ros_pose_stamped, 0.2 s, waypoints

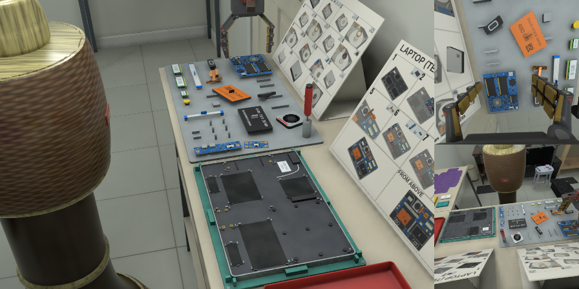R 592 357 940, -1 -1 -100, -100 -2 1, 117. Camera 384 -1005 1539, 6 82 -56, 99 -10 -5
pose: {position: {x: 0.5916, y: 0.3571, z: 0.9400}, orientation: {x: 0.712, y: -0.702, z: 0.000, w: 0.004}}
gripper: {position: 0.1170}

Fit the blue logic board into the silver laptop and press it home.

pose: {position: {x: 0.6014, y: 0.3939, z: 0.9205}, orientation: {x: 0.734, y: -0.680, z: -0.004, w: 0.000}}
